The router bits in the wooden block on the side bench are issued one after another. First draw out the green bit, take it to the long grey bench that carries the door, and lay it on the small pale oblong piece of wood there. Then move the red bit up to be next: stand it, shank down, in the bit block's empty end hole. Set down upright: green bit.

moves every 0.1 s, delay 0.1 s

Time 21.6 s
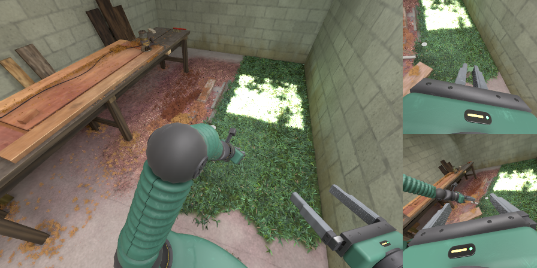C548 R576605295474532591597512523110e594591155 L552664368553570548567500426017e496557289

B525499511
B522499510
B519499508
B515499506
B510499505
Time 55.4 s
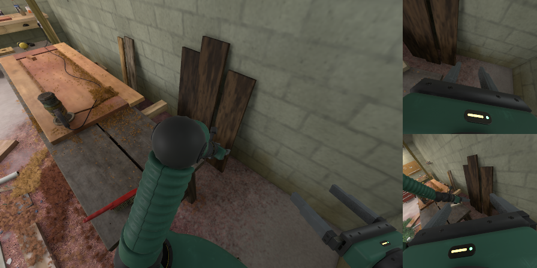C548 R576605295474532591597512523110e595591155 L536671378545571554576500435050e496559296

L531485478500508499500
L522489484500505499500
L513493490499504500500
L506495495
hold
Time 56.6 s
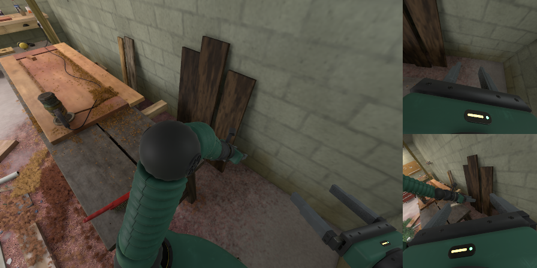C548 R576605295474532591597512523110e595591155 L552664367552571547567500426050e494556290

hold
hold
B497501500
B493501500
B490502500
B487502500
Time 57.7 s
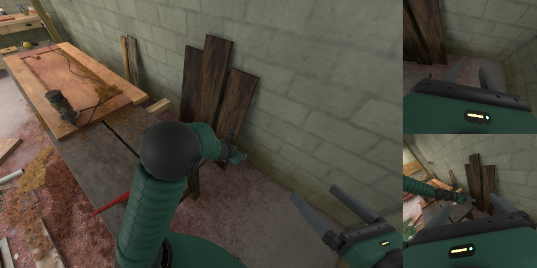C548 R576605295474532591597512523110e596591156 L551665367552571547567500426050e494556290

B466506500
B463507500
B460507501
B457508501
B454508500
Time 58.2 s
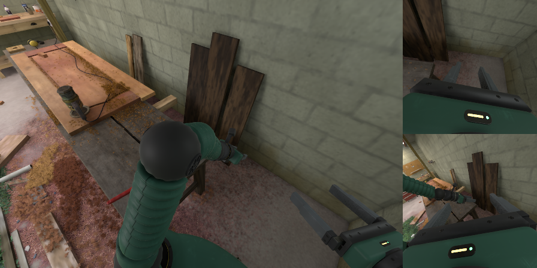C548 R576605295474532591597512523110e596591156 L551665367552571547567500426050e495556291

B451509500
B448510500
B446510500
B444510500
B441511500
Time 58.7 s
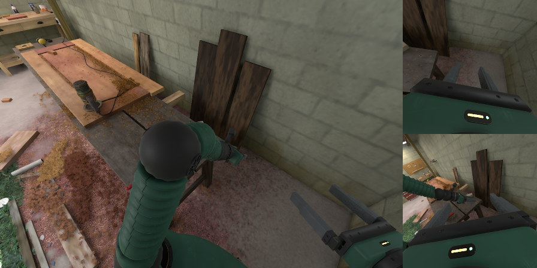C548 R576605295474532591597512523110e597591157 L551664367552571547567500426050e496556292

B439512500
B437512501
B436512501
B434512500
B432512500
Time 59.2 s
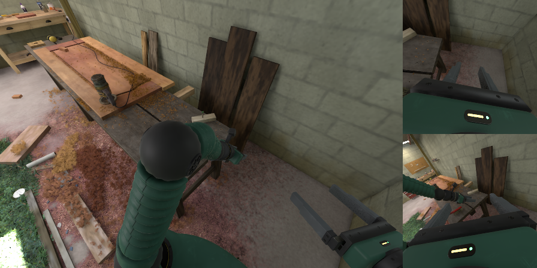C548 R576605295474532591597512523110e598591158 L551664367552571547567500426050e496556292

B430513500
B429513500
B428513500
B427513501
B427514501
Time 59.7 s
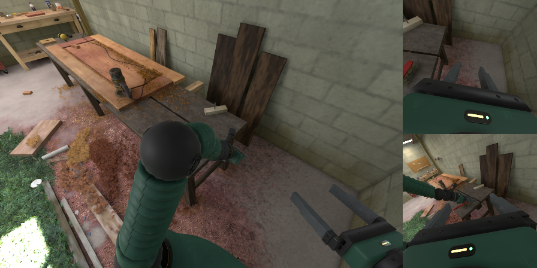C548 R576605295474532591597512523110e598591158 L551664367552571547567500426050e497556293

B426514500
B425514500
B425514500
B425514500
B425514500
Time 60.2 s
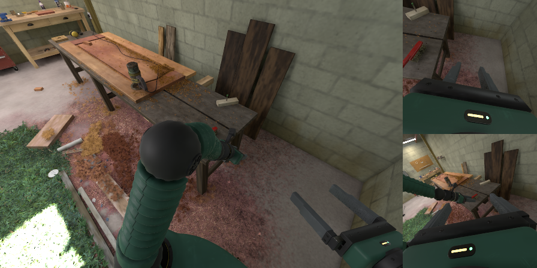C548 R576605295474532591597512523110e598591158 L552664367552571547567500426050e497556293

B426513501
B426513501
B426514500
B427514500
B429513500
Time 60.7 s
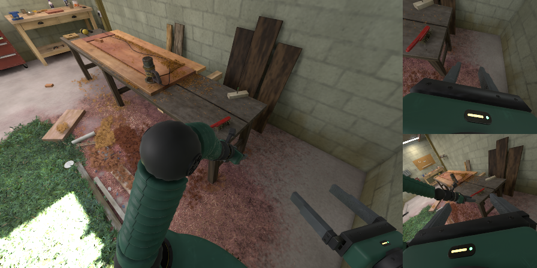C548 R576605295474532591597512523110e598591158 L551665367552571547567500426050e497556293

B429513500
B430513501
B432513501
B434512500
B435512500
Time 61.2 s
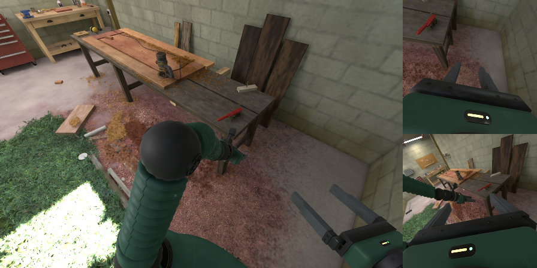C548 R577605295474531591597512523110e598591158 L552664367552571548567500426050e497556293

B437512500
B439511500
B441511500
B443510500
B446510500
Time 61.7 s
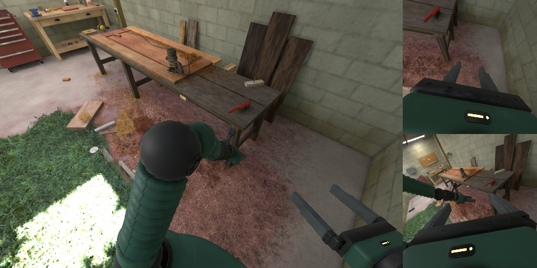C548 R577605295474532591597512523110e598591158 L552664367552571548567500426050e496556292

B449510501
B451509501
B454508500
B457508500
B460508500
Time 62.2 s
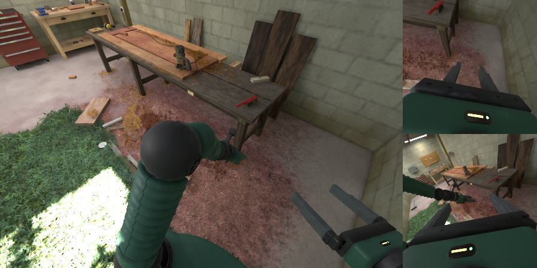C548 R577605295475532591597512523110e597591157 L552664367552571548567500426050e496556292

B462507500
B466506500
B469506500
B473505500
B476504500
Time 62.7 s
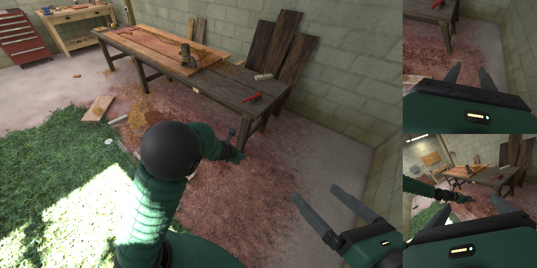C548 R577605295475531591597512523110e597591157 L552664367552571548567500426050e495556291

B479504500
B482504500
B486503500
B490501500
B493501500
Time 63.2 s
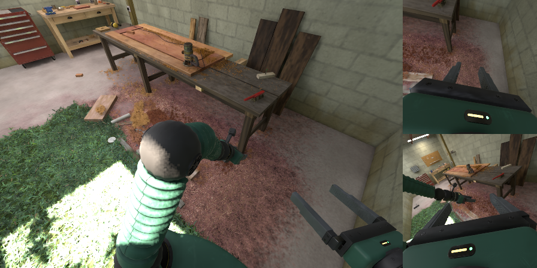C548 R577605295475532591597512523110e596591156 L552664367552571548567500426050e495556290

hold
B501502503
B504505508
B506510515
B509515523
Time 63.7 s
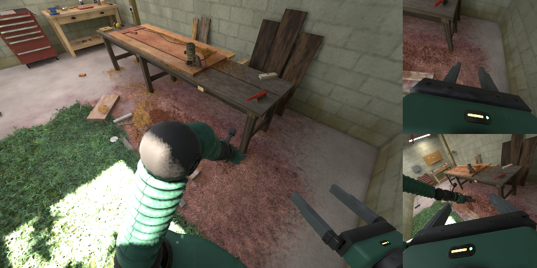C548 R576605295474531591597512523110e595591156 L551664368552571548567500426050e493556291

B513520530
B515525537
B517529544
B520533550
B523537555
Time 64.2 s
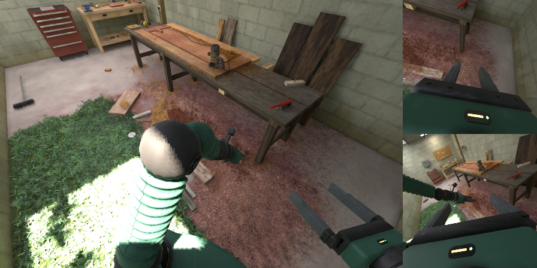C548 R575605296474532591597512523110e593590153 L550665368552571548568500426050e495556289

B524541561
B525544566
B527547570
B528550574
B529553577
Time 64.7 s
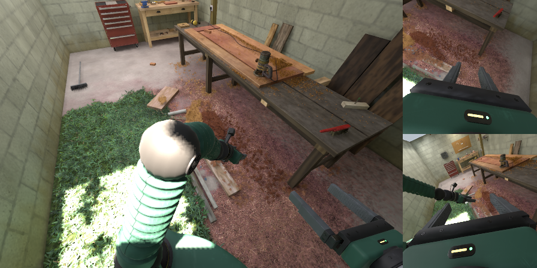C548 R575605296474531591597512523110e593590151 L550665368552571548567500426050e495556288

B530554580
B531555582
B531556583
B532557584
B532557584
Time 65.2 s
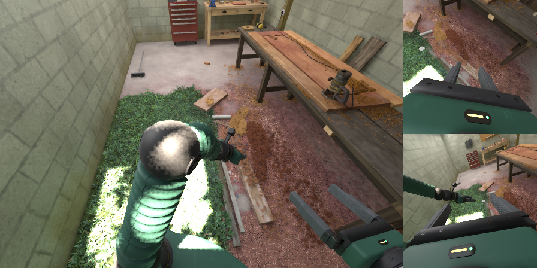C548 R575605295474532591597512523110e593590149 L550665367552571547567500426050e496556287

B531556583
B530555581
B530554579
B529552577
B528549574
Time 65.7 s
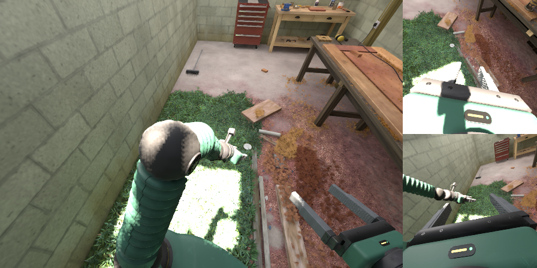C548 R576605295474532591597512523110e594591149 L551665367552571547567500426050e496556286

B526547569
B525544565
B523540560
B521536555
B519532549
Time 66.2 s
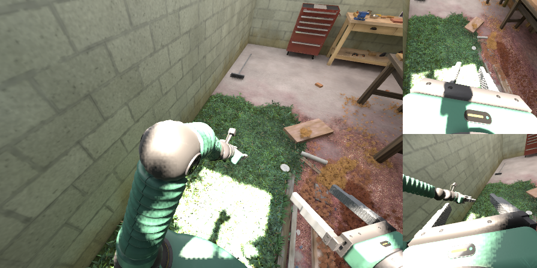C548 R576605295474532591597512523110e595591150 L552665367552571547567500426050e496556286

B517528542
B515524535
B512519529
B509514522
B506509514
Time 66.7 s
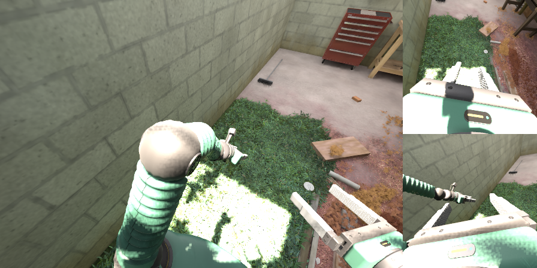C548 R577605295475532591597512523110e596591152 L552665367552571547567500426050e496556287

B503504507
hold
hold
hold
hold
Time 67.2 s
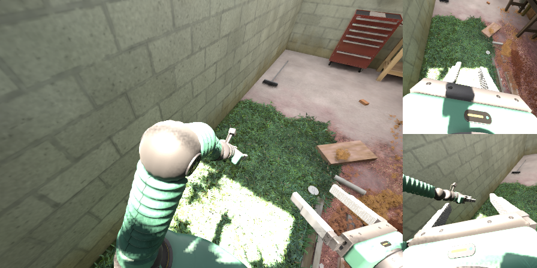C548 R577605295475532591597512523110e595591155 L552664367552571547567500426050e494556290

hold
hold
hold
hold
hold
hold
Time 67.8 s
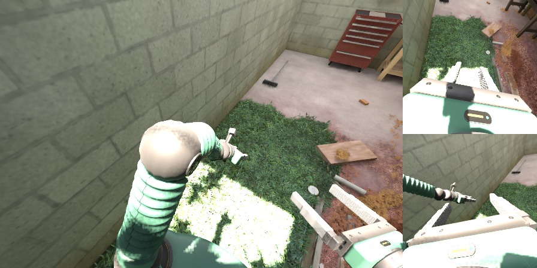C548 R576605295474532591597512523110e595591155 L552664367552571547567500426050e494556290

B502500500
B506500500
B509500500
B512500500
B516500499
